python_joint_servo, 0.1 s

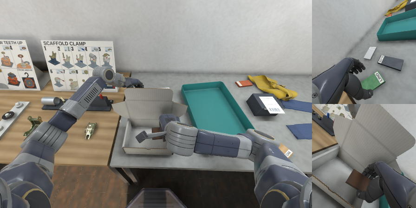R joints 28 51 -91 127 16 -104 75, 371 -33 108, 4 3 -100, 99 9 4, 45, tips 15 18 124, 21 77 125, 4 78 125, -13 77 122, -28 74 109. L joints 31 59 -63 66 67 -61 -10, 622 105 73, -7 -17 -98, -82 57 -4, 64, tips 15 -8 125, 21 -86 125, 4 -86 125, -12 -87 122, -27 -89 109. Torso joints 556. Base. Head 0 50. Camera 111 0 613, 64 0 -77, 0 -100 0
right.servo_j([0.493, 0.892, -1.582, 2.217, 0.279, -1.808, 1.306])
right.gripper.move(0.045)
right.move_thumb(0.015, 0.018, 0.124)
right.move_index(0.021, 0.077, 0.125)
right.move_middle(0.004, 0.078, 0.125)
right.move_ring(-0.013, 0.077, 0.122)
right.move_little(-0.028, 0.074, 0.109)
left.servo_j([0.537, 1.030, -1.099, 1.156, 1.172, -1.070, -0.178])
left.gripper.move(0.064)
left.move_thumb(0.015, -0.008, 0.125)
left.move_index(0.021, -0.086, 0.125)
left.move_middle(0.004, -0.086, 0.125)
left.move_ring(-0.012, -0.087, 0.122)
left.move_little(-0.027, -0.089, 0.109)
torso.move(0.556)
base.move(0.000, 0.000, 0.000)
head.move(-0.001, 0.879)

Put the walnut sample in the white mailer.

right.servo_j([0.295, 0.855, -1.600, 2.092, 0.092, -1.818, 1.471])
right.gripper.move(0.029)
right.move_thumb(0.017, 0.043, 0.118)
right.move_index(0.021, 0.061, 0.122)
right.move_middle(0.005, 0.073, 0.124)
right.move_ring(-0.012, 0.073, 0.121)
right.move_little(-0.028, 0.073, 0.109)
left.servo_j([0.531, 1.028, -1.100, 1.153, 1.168, -1.061, -0.174])
left.move_middle(0.004, -0.087, 0.125)
left.move_little(-0.028, -0.089, 0.109)
